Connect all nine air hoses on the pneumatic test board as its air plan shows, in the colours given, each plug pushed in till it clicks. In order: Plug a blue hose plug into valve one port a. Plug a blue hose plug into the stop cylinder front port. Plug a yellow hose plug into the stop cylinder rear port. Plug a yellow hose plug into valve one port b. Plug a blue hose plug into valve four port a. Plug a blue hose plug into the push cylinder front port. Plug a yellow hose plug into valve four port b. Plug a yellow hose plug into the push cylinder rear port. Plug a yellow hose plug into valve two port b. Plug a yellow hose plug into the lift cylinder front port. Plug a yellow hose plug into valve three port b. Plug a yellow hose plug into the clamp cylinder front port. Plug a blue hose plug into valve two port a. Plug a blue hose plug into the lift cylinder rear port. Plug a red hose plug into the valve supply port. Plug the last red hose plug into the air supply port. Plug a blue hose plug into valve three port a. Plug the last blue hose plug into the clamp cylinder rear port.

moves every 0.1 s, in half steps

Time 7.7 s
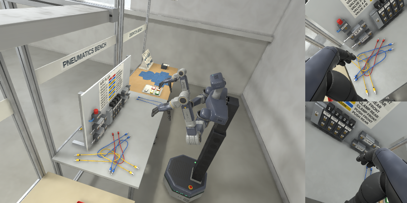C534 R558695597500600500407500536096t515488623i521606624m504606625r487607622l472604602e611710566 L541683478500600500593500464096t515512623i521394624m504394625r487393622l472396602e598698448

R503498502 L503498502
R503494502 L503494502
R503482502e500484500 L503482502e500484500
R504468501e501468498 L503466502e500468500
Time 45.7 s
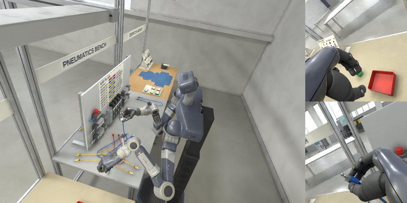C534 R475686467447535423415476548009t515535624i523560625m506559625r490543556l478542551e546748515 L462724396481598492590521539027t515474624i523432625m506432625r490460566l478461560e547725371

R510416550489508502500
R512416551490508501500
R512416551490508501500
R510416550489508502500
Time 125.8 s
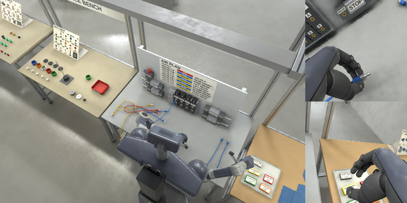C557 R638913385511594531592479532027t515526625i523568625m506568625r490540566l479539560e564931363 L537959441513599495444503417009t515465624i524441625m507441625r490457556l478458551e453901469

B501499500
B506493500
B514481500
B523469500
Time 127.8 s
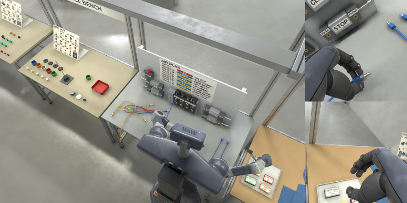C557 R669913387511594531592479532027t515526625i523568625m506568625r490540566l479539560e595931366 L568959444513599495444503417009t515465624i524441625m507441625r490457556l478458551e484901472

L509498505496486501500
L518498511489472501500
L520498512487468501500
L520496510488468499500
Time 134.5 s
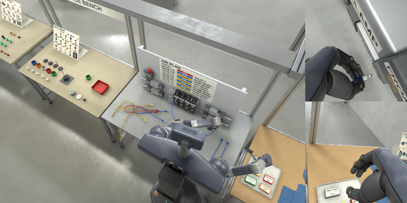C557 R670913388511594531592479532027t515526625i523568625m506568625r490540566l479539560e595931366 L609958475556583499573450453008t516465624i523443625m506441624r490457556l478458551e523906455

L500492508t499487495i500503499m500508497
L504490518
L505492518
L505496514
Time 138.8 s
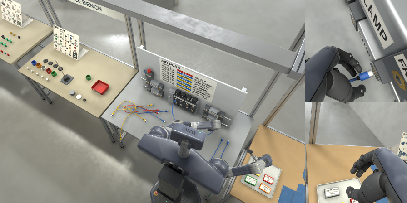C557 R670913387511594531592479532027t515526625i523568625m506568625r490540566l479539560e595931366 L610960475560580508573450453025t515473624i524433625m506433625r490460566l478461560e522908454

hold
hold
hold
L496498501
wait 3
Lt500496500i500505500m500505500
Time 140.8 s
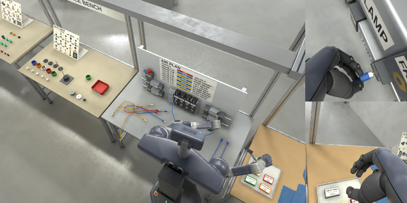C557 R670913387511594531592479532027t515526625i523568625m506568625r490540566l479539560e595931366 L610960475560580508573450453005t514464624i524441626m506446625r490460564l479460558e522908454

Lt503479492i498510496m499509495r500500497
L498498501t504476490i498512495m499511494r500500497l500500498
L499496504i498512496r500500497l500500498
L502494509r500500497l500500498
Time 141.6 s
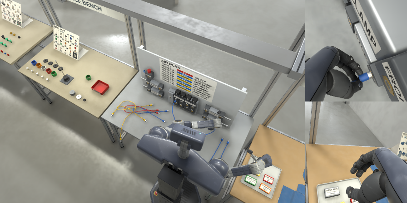C557 R669913387511594531592479532027t515526625i523568625m506568625r490540566l479539560e595931366 L611959477559581507573450453004t512463624i523442625m507446625r490459558l478459553e524906454

Li498516494r499499498l500499498
hold
L511496520
hold
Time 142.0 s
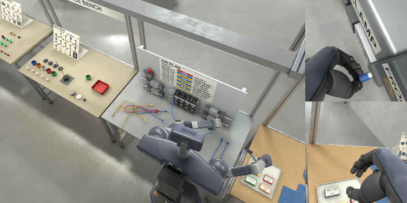C557 R669913387511594532592479532027t515526625i523568625m506568625r490540566l479539560e595931366 L610959477559581507573450453004t512463624i524442625m509446625r490458556l478458551e525906454

L507496514
L501496504
L497496497
L494496492
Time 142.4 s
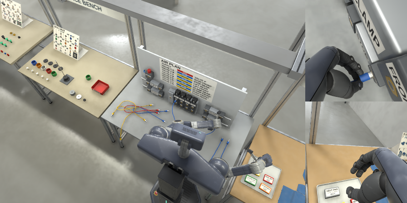C557 R670913388511594531592479533027t515526625i523568625m506568625r490540566l479539560e595931366 L610959477560580508573450453004t513463624i524442625m509446625r490458556l478458551e523907454

L494496492
Lt506467484i496516493m496516491r500499500
L495496495
hold
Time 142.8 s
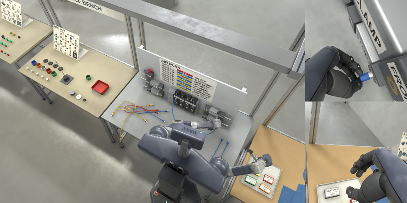C557 R670913388511594531592479532027t515526625i523568625m506568625r490540566l479539560e595931366 L610959477560580508573450453003t512462624i523441626m504447625r490458556l478458551e523908454

hold
Li498517493
Lt507471487i498515494m502513492
Lt505487495i499505498m502503497r500501502l500500502
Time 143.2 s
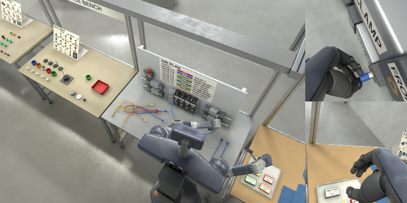C557 R670913388511594531592479532027t515526625i523568625m506568625r490540566l479539560e595931366 L610959477560580508573450453003t512462624i524442625m504447625r490457556l478458551e523908454

Lt503506500i500494500m502490500r500502507l501503505
Lt503512500i500491500m501487500r500502506l501503507
Lt503514501i500491500m502486500l501502506
Lt501510501m501492501r500500502
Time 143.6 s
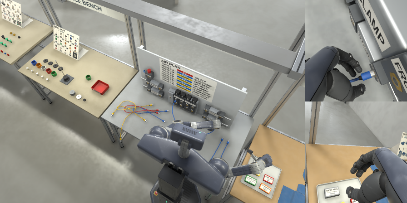C557 R670913387511594531592479532027t515526625i523568625m506568625r490540566l479539560e595931365 L610959476560580508573450453022t515471624i524434625m506434625r490460562l479461558e522908454

Lt500503500i500498500m501497500r500500502
Lr500500502l500500501
L488488497i500501500m500501500r500500502
L472468490r500500502e477502515
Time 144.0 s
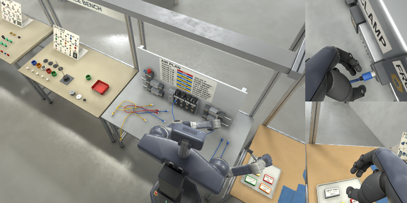C557 R670913388511594531592479533027t515526625i523568625m506568625r490540566l479539560e595931365 L608957475560580508573450453028t515474624i524432625m506432625r490460565l478461559e522908454

L449454490501506502500
L429448495502516507500
L421450501501526511500
L421458508503532513500
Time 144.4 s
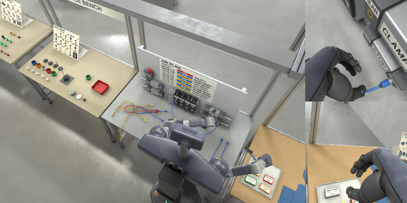C557 R669913387511594531592479532027t515526625i523568625m506568625r490540566l479539560e595931365 L594947475556583501568455442027t515474624i524432625m506432625r490460566l479461559e511910459

L427468511505534514500e441498526
L430472512505534514500
L430472512505532514500
L430472512505532514500
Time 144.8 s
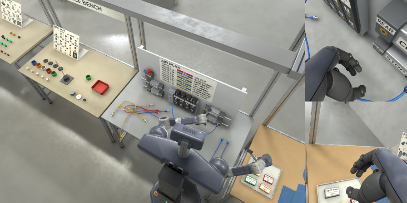C557 R670913388511594531592479532027t515526625i523568625m506568625r490540566l479539560e595931366 L580941477548588492557462427027t515474624i524432625m506432625r490460566l479461559e497911463

L430472512507534514500e441490517
L430472512509534513500e440486517
L430472514509532513500e438486514
L430470514507532512500e435484511
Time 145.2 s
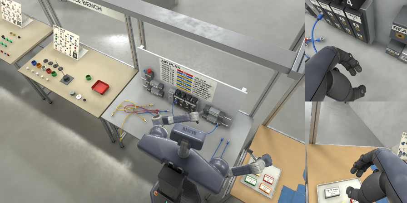C557 R669913388511594531592479533027t515526625i523568625m506568625r490540566l479539560e595931366 L564936480536592487540472413027t515474624i524432625m506432625r490460566l479461559e484908466

L427470516510534511500
L426468520510534511500
L426468521510532511500
L425468523512532509500e421472495
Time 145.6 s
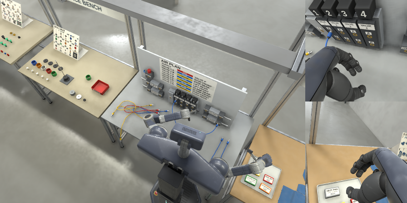C557 R669913388511594531592479533027t515526625i523568625m506568625r490540566l479539560e595931366 L548929484525596486518481404027t515474624i524432625m506432625r490460566l479461559e468905466

L424466527512532509500
L422464529512534508500
L422464529513534506500
L422466527515532506500e416474457
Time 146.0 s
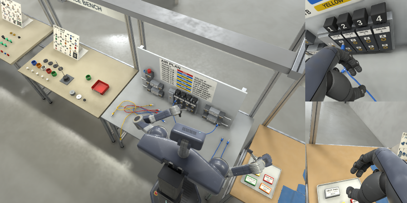C557 R669913388511594531592479533027t515526625i523568625m506568625r490540566l479539560e595931366 L529921492516598491491492401027t515474624i524432625m506432625r490460566l479461559e449900461

L422466529515532506500e418472451
L420466528515534506500e425478440
L420464528515534504500e433484432
L420464528516532502500e443486429
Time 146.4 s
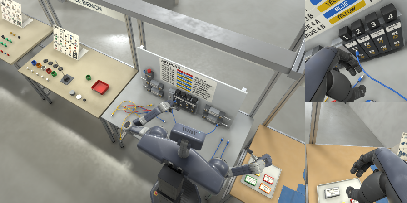C557 R669913388511594531592479532027t515526625i523568625m506568625r490540566l479539560e595931366 L512913498511599499467503406027t515474624i524432625m506432625r490460566l479461559e432895448

L420466528514532502500
L420466528514532502500
L420466528516532500500
L420466528516532500500
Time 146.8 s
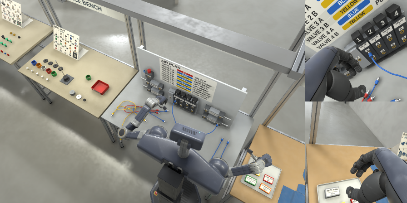C557 R669913388511594531592479533027t515526625i523568625m506568625r490540566l479539560e595931366 L496907505511599507448511416027t515474624i524432625m506432625r490460566l479461559e423893434

L422466527515530498500e494510467
L422464527515530498500e513532489
L438474521511524497500e522536504
L471490509506512500500e513518506
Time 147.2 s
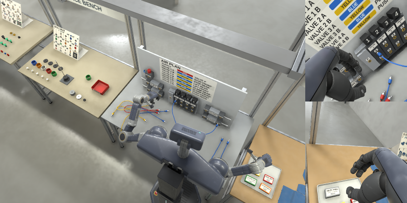C557 R669913388511594531592479532027t515526625i523568625m506568625r490540566l479539560e595931366 L480900511515598514432521430027t515474624i524432625m506432625r490460566l479461559e424898430

hold
hold
hold
L501498496
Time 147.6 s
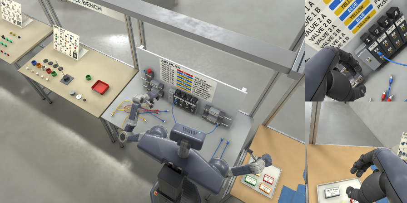C557 R669913388511594531592479532027t515526625i523568625m506568625r490540566l479539560e595931366 L480900511515598515431521431027t515474624i524432625m506432625r490460566l479461559e425899430

hold
L503498495
hold
hold
hold
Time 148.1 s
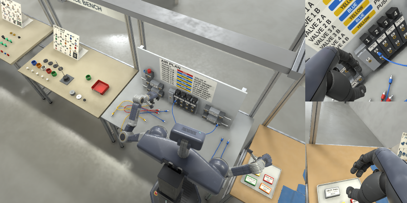C557 R669913388511594531592479532027t515526625i523568625m506568625r490540566l479539560e595931366 L480900511514598515431521431027t515474624i524432625m506432625r490460566l479461559e425899430

hold
B499504500
B497509500
B495515500
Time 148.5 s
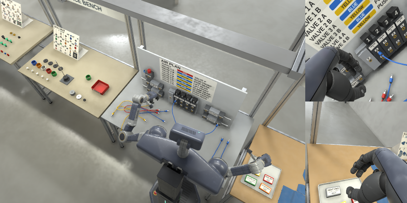C557 R668913388510594531592479532027t515526625i523568625m506568625r490540566l479539560e593931366 L479899511514598515431521431027t515474624i524432625m506432625r490460566l479461559e423899431

B494520500
B492526500
L496502501 B490531500
B489536500
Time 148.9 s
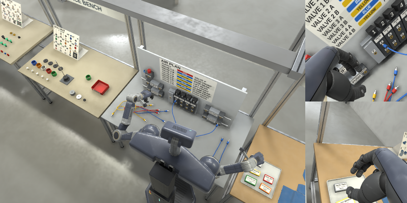C557 R655913391511594531592479532027t515526625i523568625m506568625r490540566l479539560e582931369 L466900515514598515431521431027t515474624i524432625m506432625r490460566l479461559e412899433

B488540500
B487544500
B485548500
B484552500
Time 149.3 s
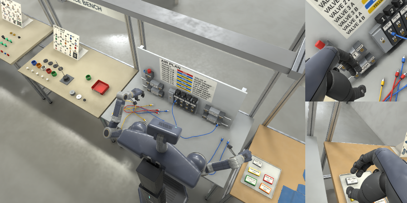C557 R635913397511594531592479532027t515526625i523568625m506568625r490540566l479539560e563931375 L446900521514598515431521431027t515474624i524432625m506432625r490460566l479461559e393899439

B482555500
B482558500
B481561500
B480564500
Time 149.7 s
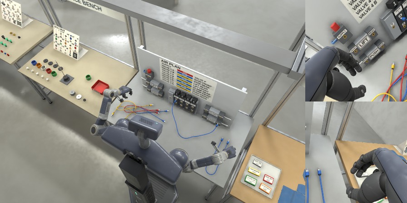C557 R608913405511594531592479532027t515526625i523568625m506568625r490540566l479539560e537931382 L419900528514598515431521431027t515474624i524432625m506432625r490460566l479461559e367899446

B479566500
B479567500
B479567500
B479568500
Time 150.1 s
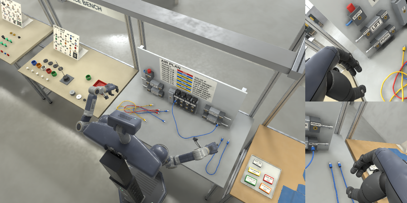C557 R582913412511594531592479532027t515526625i523568625m506568625r490540566l479539560e507931390 L393900535515598515431521431027t515474624i524432625m506432625r490460566l479461559e337899454

B479569501
B479568501
B479567500
B479566500
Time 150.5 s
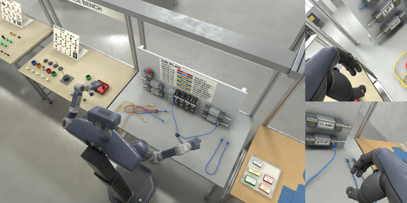C557 R548913422511594531592479533027t515526625i523568625m506568625r490540566l479539560e477931398 L359900545515598515431521431027t515474624i524432625m506432625r490460566l479461559e307899463

B480565500
B481563500
B481561500
B482558500
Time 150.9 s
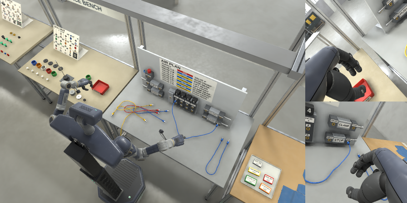C557 R520913429511594531592479533027t515526625i523568625m506568625r490540566l479539560e449931406 L331900552515598515431521431027t515474624i524432625m506432625r490460566l479461559e279899470

B483554500
B484550500
B486547500
B487543500
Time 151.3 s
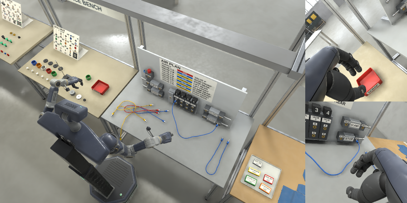C557 R500913435511594531592479533027t515526625i523568625m506568625r490540566l479539560e426931412 L311900558515598515431521431027t515474624i524432625m506432625r490460566l479461559e256899477

B488538500
B489534500
B491529500
B493524500
